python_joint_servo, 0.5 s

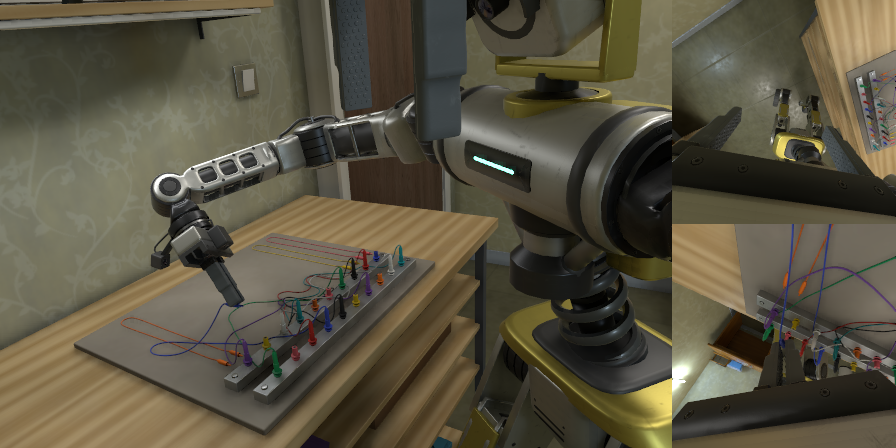R joints 63 66 -70 83 122 -95 31, 389 -306 919, -33 60 -73, -38 -79 -48, 6. L joints 159 40 -113 101 145 -106 58, 295 173 1268, 0 0 -100, 0 -100 0, 110. Torso joints 408. Base. Camera 411 460 1312, -24 -90 -36, -95 29 -10
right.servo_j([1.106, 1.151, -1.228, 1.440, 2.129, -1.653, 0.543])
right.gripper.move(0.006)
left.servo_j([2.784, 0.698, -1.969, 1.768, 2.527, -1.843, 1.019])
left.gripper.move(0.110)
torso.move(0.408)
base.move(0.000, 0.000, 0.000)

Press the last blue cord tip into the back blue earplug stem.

right.servo_j([0.907, 1.717, -1.328, 1.733, 2.354, -1.455, -0.659])
right.gripper.move(0.000)
left.servo_j([2.785, 0.696, -1.969, 1.764, 2.527, -1.846, 1.018])
torso.move(0.407)
